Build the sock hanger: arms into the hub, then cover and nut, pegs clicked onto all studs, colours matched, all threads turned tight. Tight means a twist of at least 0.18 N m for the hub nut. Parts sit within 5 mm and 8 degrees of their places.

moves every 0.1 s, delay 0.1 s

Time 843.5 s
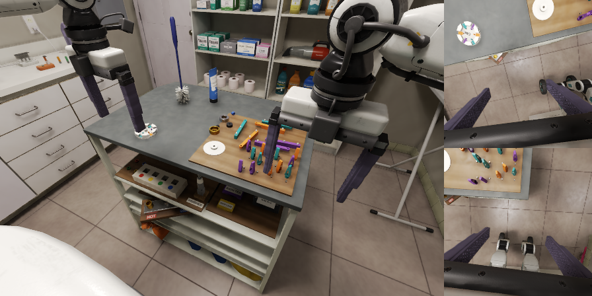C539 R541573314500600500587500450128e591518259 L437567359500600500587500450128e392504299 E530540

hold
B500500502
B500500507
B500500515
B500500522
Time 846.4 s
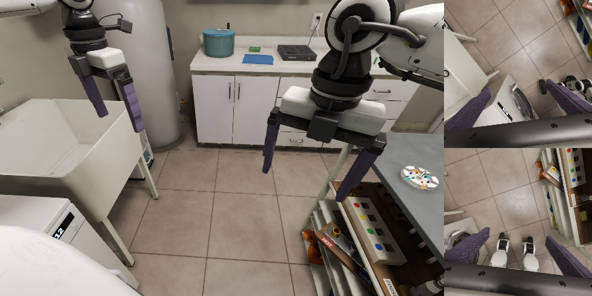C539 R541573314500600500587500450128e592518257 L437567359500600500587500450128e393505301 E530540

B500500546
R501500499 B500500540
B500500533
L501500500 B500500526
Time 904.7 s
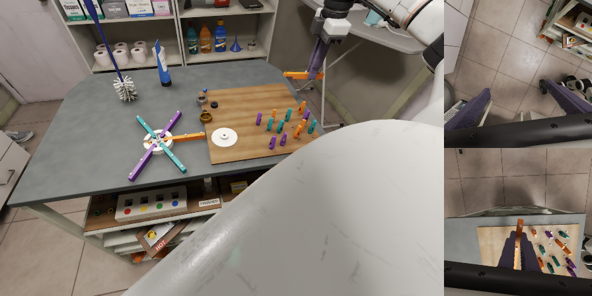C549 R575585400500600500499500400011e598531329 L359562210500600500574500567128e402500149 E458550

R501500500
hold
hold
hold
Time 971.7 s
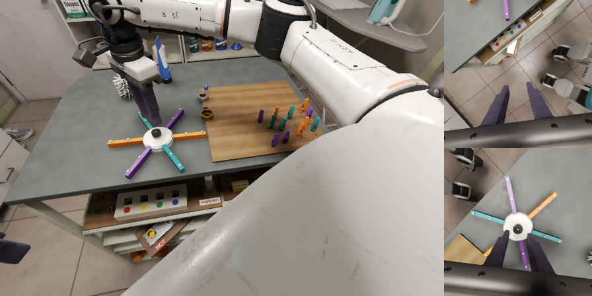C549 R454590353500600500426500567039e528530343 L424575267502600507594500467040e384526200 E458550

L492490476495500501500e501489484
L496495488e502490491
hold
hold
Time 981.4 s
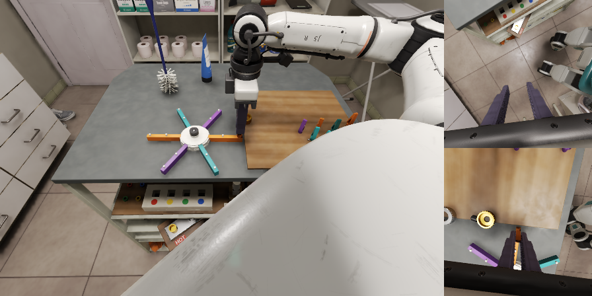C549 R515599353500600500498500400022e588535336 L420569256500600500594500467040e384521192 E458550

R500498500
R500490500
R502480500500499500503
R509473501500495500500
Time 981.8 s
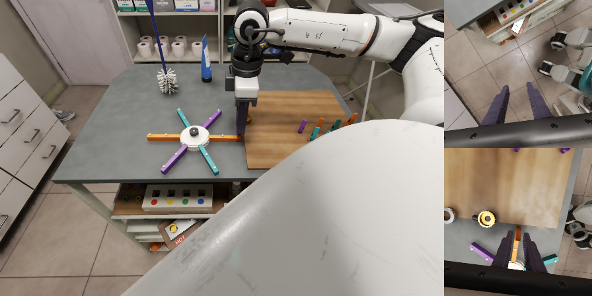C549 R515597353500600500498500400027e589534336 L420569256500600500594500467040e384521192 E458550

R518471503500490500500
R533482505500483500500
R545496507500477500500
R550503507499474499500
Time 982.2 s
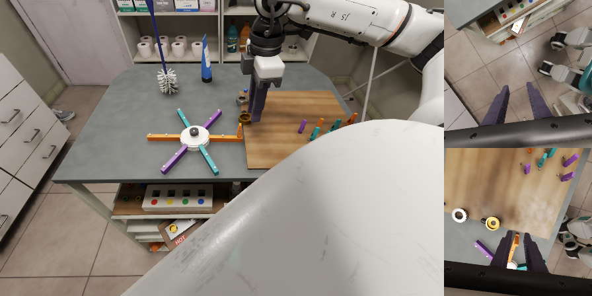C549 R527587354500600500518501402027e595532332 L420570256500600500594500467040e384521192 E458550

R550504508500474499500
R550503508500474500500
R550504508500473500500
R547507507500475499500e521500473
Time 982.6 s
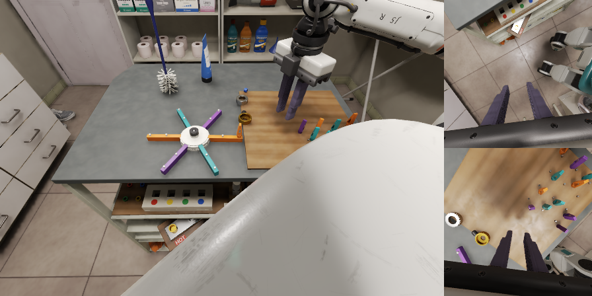C549 R549589358499600500555500416027e610531318 L420570256501600500594500467040e384521192 E458550

R540512506500478499500e516502477
R525519504500486500500
R511524502500494499500
R504524501500498499500
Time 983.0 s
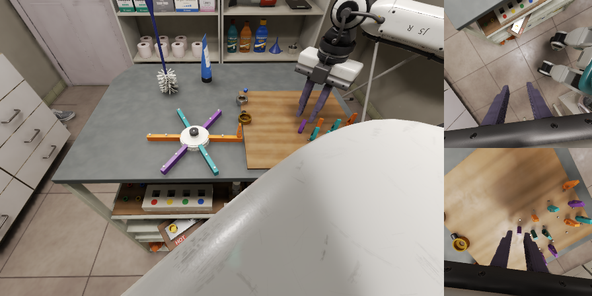C549 R563595360499600500575500434027e617531308 L420570256500600500594500467040e384521192 E458550

R500519500
R500511500
hold
hold
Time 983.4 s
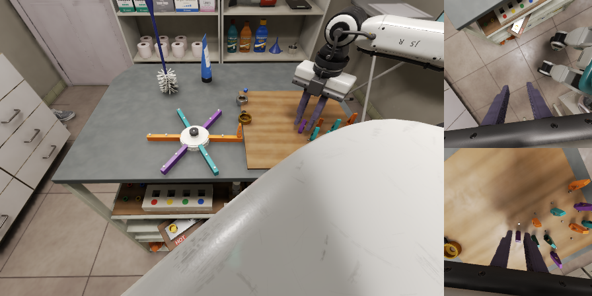C549 R564602360500600500576500435027e617530308 L420570256500600500594500467040e384521192 E458550

hold
R500500500500500500473
hold
hold
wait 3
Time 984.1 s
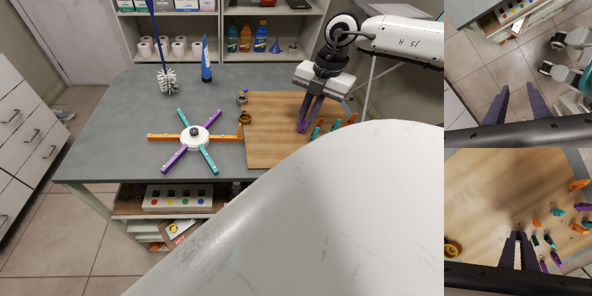C549 R564602360500600500576500435010e617530308 L420570256500600500594500467040e384521192 E458550

R500495500
R500486500
R487483502500499500500
R464487506500497500500
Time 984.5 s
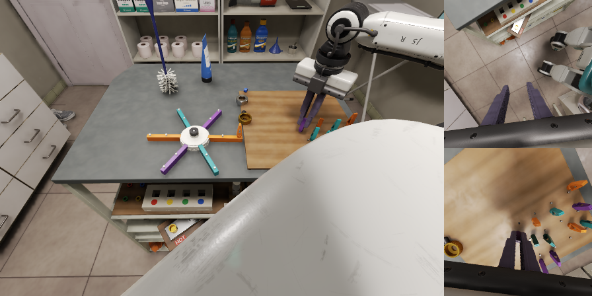C549 R564599360500600500576500435010e617530307 L420570256500600500594500467040e384521192 E458550

R449491509500497500500
R447493509500497500500
R449493508500497500500
R450493508500497500500
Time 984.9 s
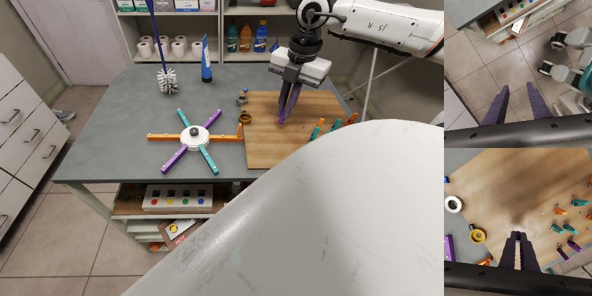C549 R545594363500600500578499438010e607532322 L420570256500600500594500467040e384521192 E458550

R449493509501496500500
R449493509501496501500e460499527 Le500500500
R450493509500497501500e459497525
R450492509501497501500e457498521
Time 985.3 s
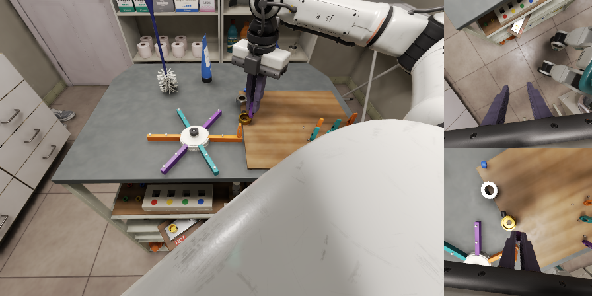C549 R522591367501600499582499442010e589533336 L420570256500600500594500467040e384521192 E458550

R451493509501497500500e454498517
R451494509501497500500e454497515
R460500507500497501500
R476510503500498501500
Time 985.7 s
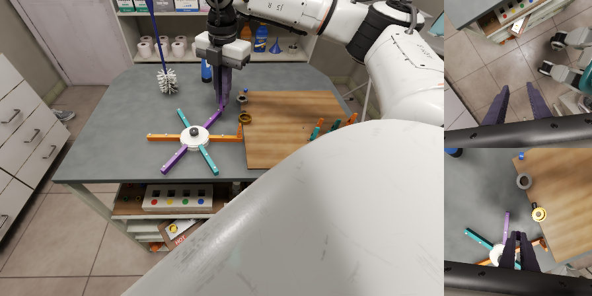C549 R500588371501600500584499446010e569532344 L420570256500600500594500467040e384521192 E458550

R490513502
hold
hold
hold
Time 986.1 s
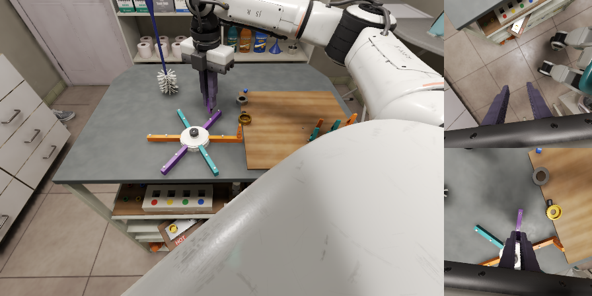C549 R493592372500600500585500448010e563533345 L420570256500600500594500467040e384521192 E458550

hold
R500506500
R499512499
R499513499
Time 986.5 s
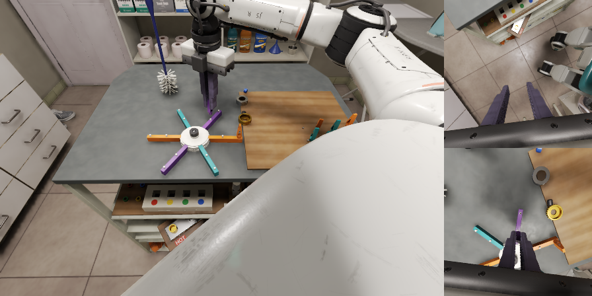C549 R493594372500600500585500447010e563534345 L420570256500600500594500467040e384521192 E458550

R500511500
R501512500
R500513500
R500517500
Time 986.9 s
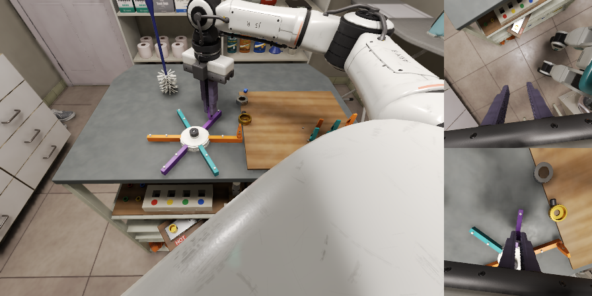C549 R493599372500600500585500447010e563536345 L420570256500600500594500467040e384521192 E458550

R500522500
R501522500
R501522500
hold
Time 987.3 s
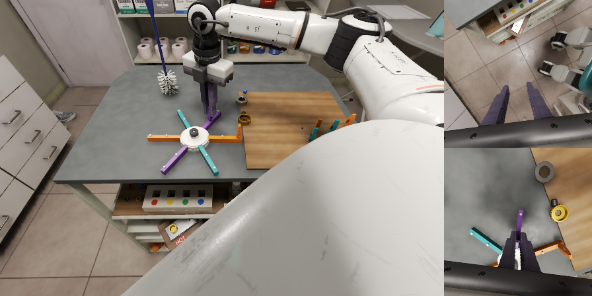C549 R493600373499600501585501447010e563537346 L420570256500600501594500467040e384521193 E458550

hold
R501510500
R501503500499500499514
R501501500
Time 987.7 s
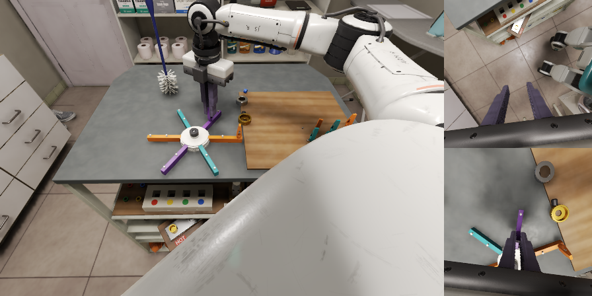C549 R493600373500600500585500447010e563536345 L420570256500600500594500467040e384521192 E458550

R501501499500500500500
hold
R500498500
R499489500
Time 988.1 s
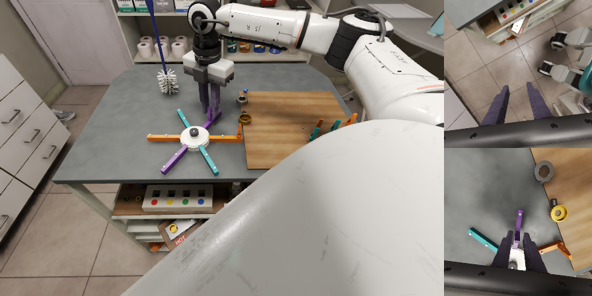C549 R493600372500600500585500447024e563536345 L420570256500600500594500467040e384521192 E458550

R501480500500500500503
R509472499
R519470498500499500500
R534482496500498500500
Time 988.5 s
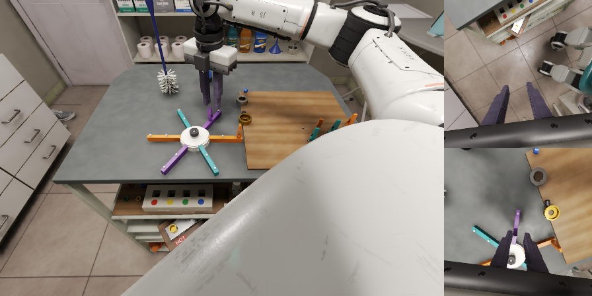C549 R496591372500600500585500448027e565534345 L420570256500600500594500467040e384521192 E458550

R546495494500498500500
R551502493500498500500
R551502493499498499500
R551502494499497499500
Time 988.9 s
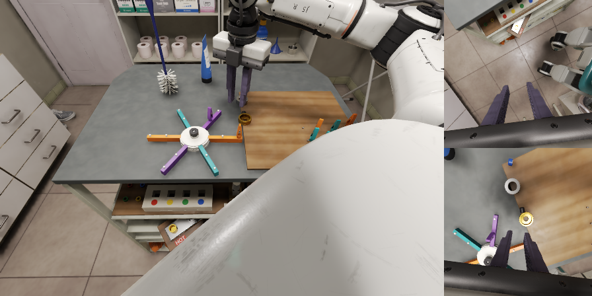C549 R516588369499600501587501450027e581533340 L420570256500600500594500467040e384521192 E458550

R551502494
R551502493500498500500
R550502493499497500500
R550502494499497499500
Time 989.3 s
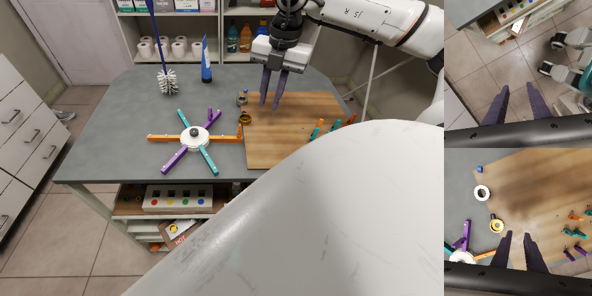C549 R539589366499600501589501454027e600532328 L420570256501600500594500467040e384521192 E458550

R551502494500498499500e530501468
R551502494500498499500e527503467
R550502494500498500500e524502467
R548505494500498500500
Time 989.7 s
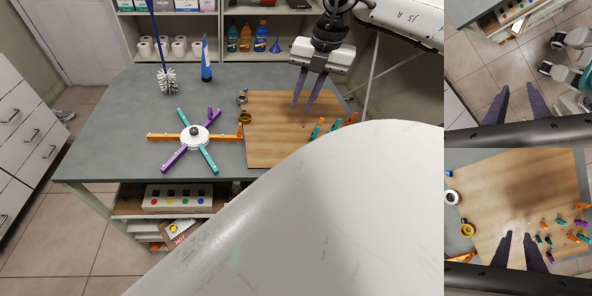C549 R561588363500600500590500457027e613531313 L420569256500600500594500467040e384521192 E458550

R543511494500498499500
R527519496
R511524499
R503524500
